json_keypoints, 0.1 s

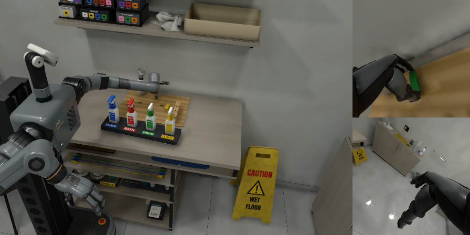R 391 -409 1210, 0 0 -100, 100 0 0, 96, tips 17 -13 122, 29 106 123, 6 107 125, -18 107 121. L 362 803 855, 0 2 -100, 28 -96 -2, 38, tips 16 -9 124, 27 -83 125, 6 -44 67, -13 -41 58. Base. Camera 760 -987 2051, -11 79 -61, 99 16 4
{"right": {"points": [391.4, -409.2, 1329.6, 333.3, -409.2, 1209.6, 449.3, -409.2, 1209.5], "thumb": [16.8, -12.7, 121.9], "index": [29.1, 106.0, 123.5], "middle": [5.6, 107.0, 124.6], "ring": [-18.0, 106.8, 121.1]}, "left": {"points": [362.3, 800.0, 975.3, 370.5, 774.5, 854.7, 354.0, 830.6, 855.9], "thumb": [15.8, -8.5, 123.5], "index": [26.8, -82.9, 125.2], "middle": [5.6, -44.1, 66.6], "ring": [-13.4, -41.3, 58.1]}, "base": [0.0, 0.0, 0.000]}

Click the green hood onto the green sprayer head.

{"right": {"points": [390.8, -409.6, 1329.6, 332.8, -409.6, 1209.6, 448.8, -409.6, 1209.6]}, "left": {"points": [363.5, 799.2, 987.7, 367.2, 780.2, 867.3, 360.0, 823.2, 868.2], "thumb": [18.8, -21.5, 123.5], "index": [25.8, -69.6, 124.2], "middle": [5.6, -44.1, 63.8], "ring": [-13.4, -42.2, 56.4]}, "base": [-0.1, 0.0, 0.000]}
